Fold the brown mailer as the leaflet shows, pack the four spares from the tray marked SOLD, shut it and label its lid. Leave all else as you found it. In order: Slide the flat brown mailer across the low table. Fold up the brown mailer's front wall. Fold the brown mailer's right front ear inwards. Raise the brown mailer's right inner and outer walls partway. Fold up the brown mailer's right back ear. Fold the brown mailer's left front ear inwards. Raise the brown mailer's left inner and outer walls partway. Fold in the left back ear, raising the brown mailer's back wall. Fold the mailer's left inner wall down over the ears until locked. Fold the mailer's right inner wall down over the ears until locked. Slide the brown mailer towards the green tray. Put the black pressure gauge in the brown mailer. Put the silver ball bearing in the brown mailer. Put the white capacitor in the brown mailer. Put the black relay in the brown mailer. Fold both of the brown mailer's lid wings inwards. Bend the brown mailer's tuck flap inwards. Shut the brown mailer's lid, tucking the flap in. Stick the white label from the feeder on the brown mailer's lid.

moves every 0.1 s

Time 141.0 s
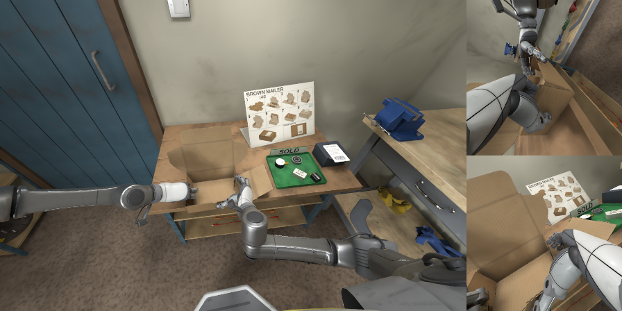C546 R494651347432557545554498584104t507477626i525626626m506626627r489626623e598630281 L452655345505584554401513489011t517459631i525431635m507433634r489454561e363571277 E491546

L493505500501503495500t503472487e495563448
L494505499t503472487e500540467
Ri499499501 Lt502473487e502518486
Lt502474487e501508495
L497505499500500500500t502474487e501505497
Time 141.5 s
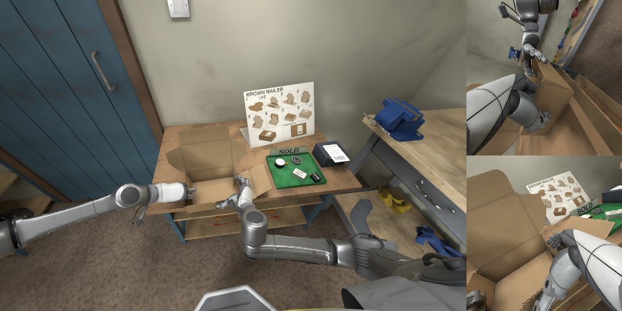C546 R494651347432557546554498584104t507477626i524626627m506626627r489626623e597630281 L451655345511583555402518492011t517458631i526430635m507432634r489454561e362587264 E491546

Ri500499500 Lt502474488m499516493
Lt502474488
Ri501500500 L498505499t502477489i497518494m499514493
L499508499499498503500t501482493i498514495m500512495
L502511499498496506500t500486495i499512496m500510496
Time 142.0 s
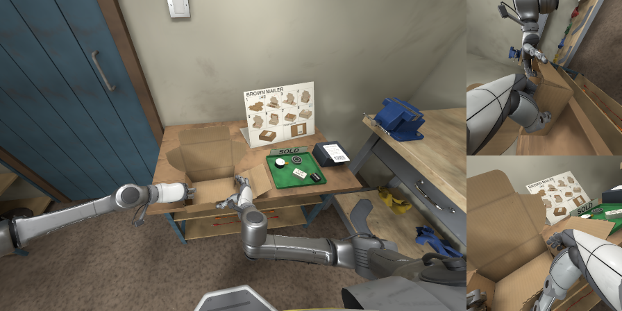C545 R494651347432557546554498584104t507477626i525626627m506626627r489626623e598630281 L451656345510583555402517491011t517458631i525430635m506432634r489454561e362585266 E491546

L503513499498496506500t500489496i499511497m500509497
L503516498497497506500t500489496i499509498m500507498
L499516499497496507500t500489496i499508498m500505498e532446558
L495514500497495508500t501488497i500506499m500504499e530464542
R500499500 L494515500498497506500t500489497e519487522
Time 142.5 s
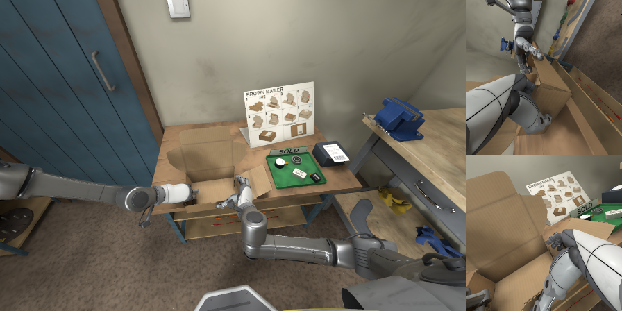C545 R494651347432557546555498584104t507477626i525626627m506626627r489626623e597630282 L451657345497584554402507484014t517462632i525432634m506433633r489453559e372555294 E491546

Lt500490498m500504500e508501508
L494515500498499502500t500490497
Lt500491497i499507498m500504499
Lt500491497
Lt500491497m500504499
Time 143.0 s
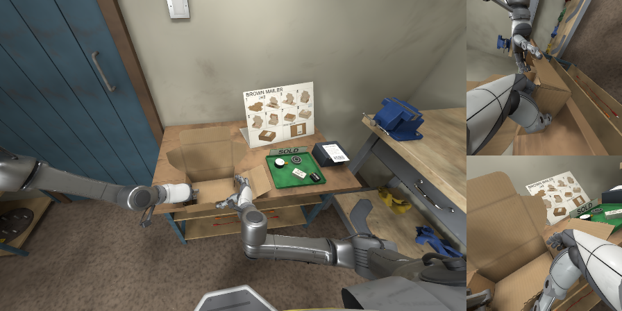C545 R494651348432557546554498584104t507477626i525626627m506626627r489626623e597630282 L451658346495584554402505483014t517462632i525431635m506432633r489453558e374552297 E491546

Lt500491497
Lt500491497
Lt500492498i500506499
L494516500t500493498m500503500
L494518500t500494499i500505499
L494520500t500494499
L494521499t500494499r500500502
L494522499t500494499
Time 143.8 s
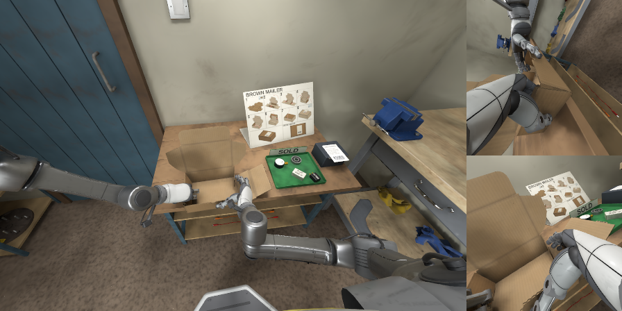C545 R493651348432557546554498584104t507477626i525626627m506626627r489626623e597630282 L451658346494584554402504483015t516463633i526431635m507432634r489454557e374553298 E491546

Lt500494498m500502500
Lt500494498
Lt500494498
Lt500494498
hold
hold
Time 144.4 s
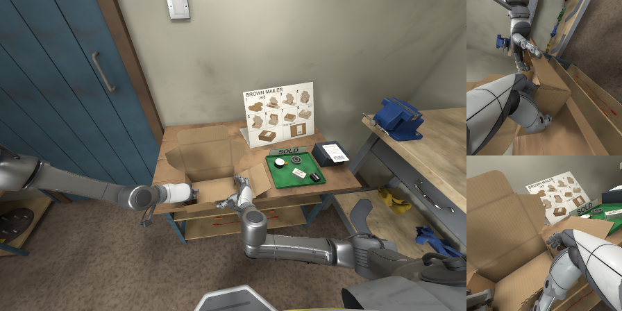C545 R493651348432557546554498584104t507477626i525626627m506626627r489626623e597630282 L451658346494584554402504483016t516463633i526431635m507432634r488454557e374552298 E491546

L494517498t500492498m500503499
Ri500499500 L494513498t500491497i499506498m500504498
L495510499t500490497
L495506499t500491497
Lt500491498m500505499
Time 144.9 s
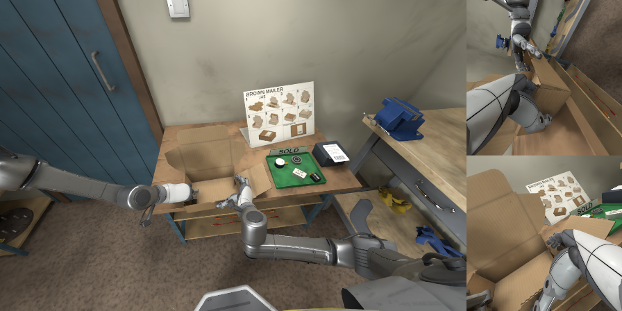C545 R494651348432557546554498584104t507477626i525625627m506626627r489626623e597630282 L451658345494584553402504483015t517462632i525430635m507431634r489454557e374551297 E491546

Lt500491498
Ri500501500 L497506499t500491497
Lt500491497
L498506499t500493498i499506499m500504499
L499503499499497502500t500498500i500502500m500501500r500500501
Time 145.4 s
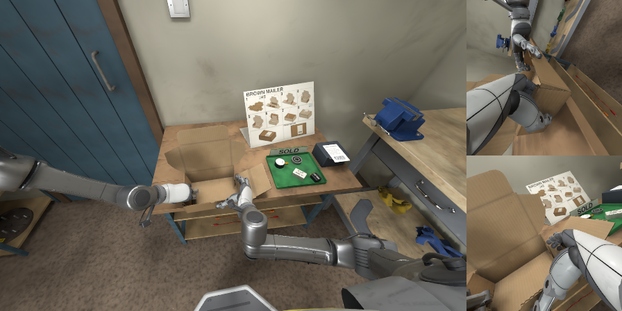C546 R494651347432557546554498584104t507477626i525626626m506626627r489626623e597630281 L451658345494584553402504483015t517462633i525430635m507431635r489453558e374552296 E491546

Ri500499500 L499499500498495504500t500501500i500499500m500499500r500500501
L500496501498494505500r500500499
L501494501499493505500r500500499e516484514
L502492500499494505500e514486511
L501492500499495504500e514487510
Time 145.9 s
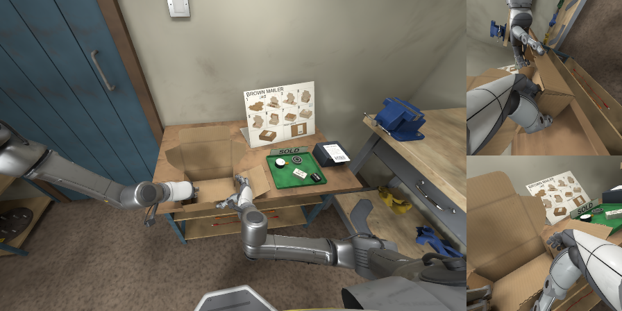C546 R494651347432557545554498584104t507477626i525626626m506626627r489626623e598630281 L451655345482585550404496473021t516466634i525428635m507430635r489453558e383543303 E491546

L501495500500496503500t501496499e510493507
Le504499503
Lt501495499
Li500501500m500502500
Ri500500501 Lt501494499
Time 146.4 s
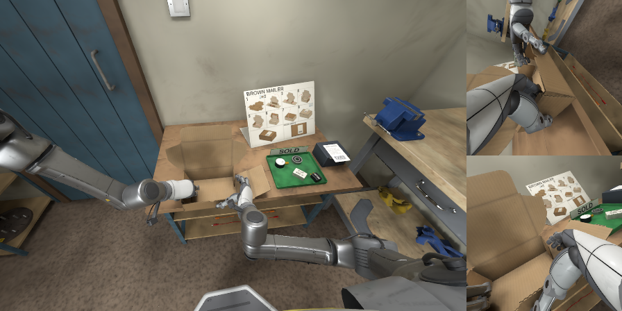C546 R494650347432557545554498584104t507477626i525626626m506626627r489626623e598630281 L451654345478585549405493470020t516465634i525428635m507429635r489453558e385540305 E491546

Lt501488497i499505499m500506498r500503512
Ri500499501 Lt502475491i498512497m499512495r500503509
Lt504466484i498518494m499518492r500501504
Lt503469484r500499498
Lt503469485i498515495m499516493r500499497
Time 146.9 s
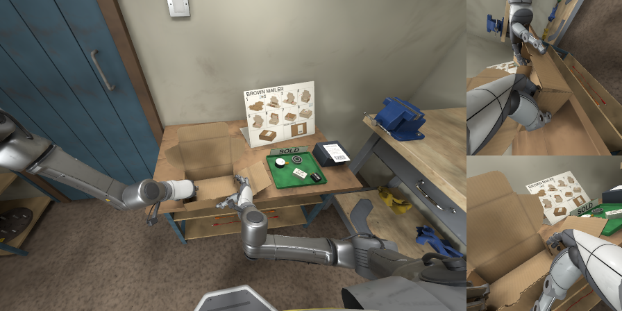C546 R494650347432557545554498584104t507477626i525626627m506626627r489627623e598630281 L451654345478585549405493470005t518457632i525436633m507436633r489455564e385540305 E491546

L500499499t502471486r500499498
Ri500499500 Lt502471486r500499498
Lt502470485i499513495m499516493r500499498
Lt502470485i499514495
Lt502470485m499517492r500500499
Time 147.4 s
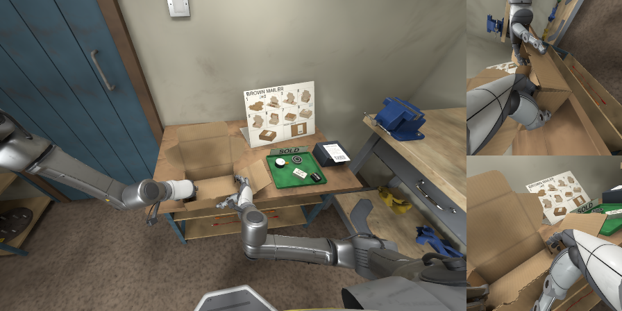C546 R494651347432557545554498584104t507477626i525625627m506626627r489627623e598630281 L451654345478585549405493470004t518456632i525436634m508436634r489453561e385540305 E491546

L501499499501501497500t502470485
L500499499502504493500t502470485e472525478
Ri501500500r500499500 L499499499503506490500t502471485
L497499499503507489500t501471485m497518491
L498499499503507489500t501471485
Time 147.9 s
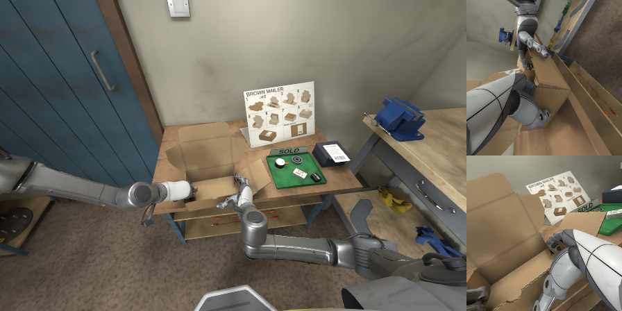C546 R494651347432557545554498584104t507477626i525625627m506626627r489626623e598630281 L451654345493585552403506477003t518455632i526436634m509436634r489453561e372552293 E491546

L499499499503506491500t501471485
Ri499500500 L501499499502505492500t501471485
L498499499502503494500t501471485
L495499499t501471485
Rr500501500 Lt501471485m496518490
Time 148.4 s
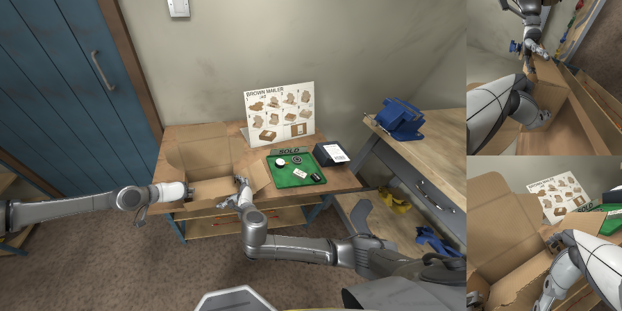C546 R494651347432557545554498584104t507477626i525626627m506626627r489626623e598630281 L450655345506583555403517485003t518455632i526436634m510436635r489453561e361575271 E491546

Lt501471485
Lt501471485
Lt501471485
Lt501471485
Lt501471485
Lt501471485m498518489
L503497498t501472485
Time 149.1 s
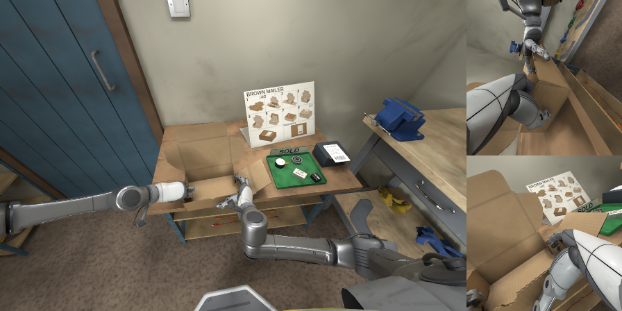C546 R494651347432557546554498584104t507477626i525626626m506626627r489627623e598630281 L450655345506583555403518485003t518456632i526437634m507436635r489453561e361576271 E491546

L504497498t501472485
Lt501471486
Ri500499501 Lt500471486
Lt500471486
Lt500471486
Ri499498501 L509499498t499473487i497511495m501516491
